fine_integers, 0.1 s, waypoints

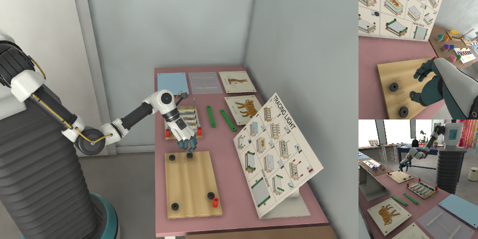R 440 -525 107, 2 0 -100, 6 -100 0, 31, tips 15 24 125, 24 70 126, 7 70 125, -10 40 66, -22 39 60. Base. Camera -157 -1098 906, 55 56 -62, 72 -69 1
44008,-52524,10651,31389,893,384,3142,1513,2354,12485,2404,6982,12558,675,7010,12509,-973,4020,6579,-2154,3892,5972,0,0,0

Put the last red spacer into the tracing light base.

40476,-63053,9232,31300,2965,242,3144,1527,2321,12484,2400,7037,12540,674,7103,12516,-981,4111,6530,-2085,3903,5881,14,5,-3
